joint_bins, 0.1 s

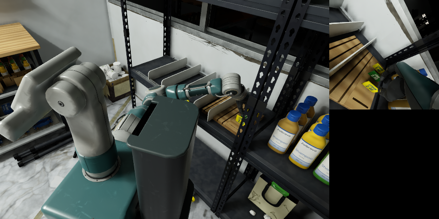R joints 29 70 130 106 -48 -78 -59, -293 -597 753, -27 5 -96, -53 -84 10, 15, tips 15 32 124, 24 62 126, 7 63 126, -10 40 66, -22 39 59. Torso joints 411. Base. Camera -159 205 1360, 23 -73 -64, -95 -32 1

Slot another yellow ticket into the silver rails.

128 128 128 128 128 128 128 41 128 128 128 128 128 128 128 128 128 128 128 128 128 128 128 128 128 128 128
